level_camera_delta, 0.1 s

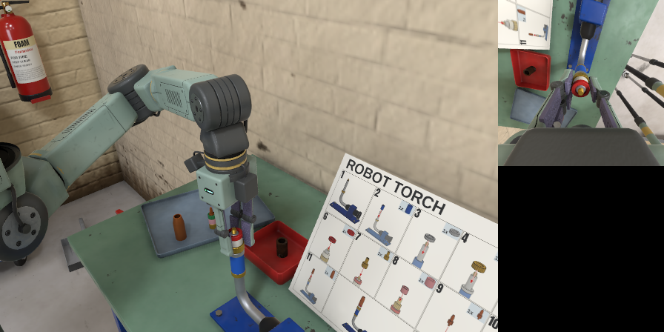R -56 473 557, 0 100 -1, -63 0 -78, 28. Base. Camera 673, -3 51 86, 100 7 0

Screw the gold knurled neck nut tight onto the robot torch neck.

R501500500500500500515 B500500500
